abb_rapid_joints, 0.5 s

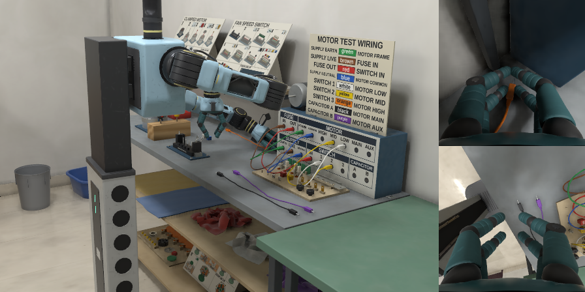R joints 72 12 -87 119 74 -98 126, 280 33 960, 0 0 -100, 93 -36 0, 20, tips 18 -18 131, 19 18 131, -19 18 131, -19 -18 131. L joints 43 27 -53 46 118 -31 10, 673 171 828, 62 -61 -50, -70 -72 0, 0, tips 18 5 131, 19 -8 131, -19 -13 132, -19 12 132. Torso joints 745. Base. Camera -537 -1624 1437, 44 86 -27, 89 -45 1
T_ROB_R: MoveAbsJ [71.9,12.2,-87.1,118.8,74.1,-97.6,126.1], vmax, fine, tool0;
T_ROB_R: g_MoveTo 20.0;
T_ROB_R: Set_thumb [18.3,-17.9,131.3];
T_ROB_R: Set_index [18.6,18.3,131.1];
T_ROB_R: Set_middle [-18.6,18.0,131.3];
T_ROB_R: Set_ring [-18.6,-18.1,131.3];
T_ROB_L: MoveAbsJ [43.1,26.7,-52.5,45.7,117.6,-30.7,10.3], vmax, fine, tool0;
T_ROB_L: g_MoveTo 0.0;
T_ROB_L: Set_thumb [18.2,4.6,131.1];
T_ROB_L: Set_index [18.6,-8.3,130.9];
T_ROB_L: Set_middle [-18.6,-13.0,132.0];
T_ROB_L: Set_ring [-18.6,11.5,131.5];
Set_torso [745.3];
Set_base [0.0,0.0,0.0];

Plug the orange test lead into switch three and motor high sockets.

T_ROB_R: MoveAbsJ [71.9,12.2,-87.1,118.9,74.1,-97.6,126.2], vmax, fine, tool0;
T_ROB_R: g_MoveTo 20.1;
T_ROB_R: Set_index [18.6,19.2,131.2];
T_ROB_R: Set_middle [-18.6,18.6,131.5];
T_ROB_R: Set_ring [-18.6,-17.8,131.2];
T_ROB_L: MoveAbsJ [43.6,29.3,-54.5,50.4,115.8,-29.5,15.5], vmax, fine, tool0;
T_ROB_L: Set_thumb [18.2,2.4,130.1];
T_ROB_L: Set_index [18.6,-5.3,128.8];
T_ROB_L: Set_middle [-18.6,-5.4,129.7];
T_ROB_L: Set_ring [-18.6,5.2,129.4];
Set_base [0.1,0.0,0.0];
